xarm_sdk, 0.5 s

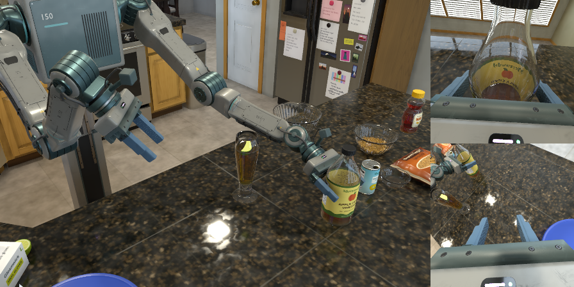R 758 -105 361, 39 50 -77, 69 -72 -11, 53. L 941 387 116, 94 -3 -35, -3 -100 0, 110. Camera 1373 -428 771, -67 54 -51, 63 78 -1
right.set_servo_cartesian([758.0, -104.8, 361.4, -171.6, -38.6, 38.5])
right.set_gripper_position(410)
left.set_servo_cartesian([941.2, 386.7, 116.1, -179.8, -69.8, -2.0])
left.set_gripper_position(850)

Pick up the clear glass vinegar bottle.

right.set_servo_cartesian([757.1, -104.9, 361.0, -169.0, -38.3, 34.3])
left.set_servo_cartesian([942.5, 387.5, 115.6, -179.8, -69.6, -2.0])
left.set_gripper_position(541)
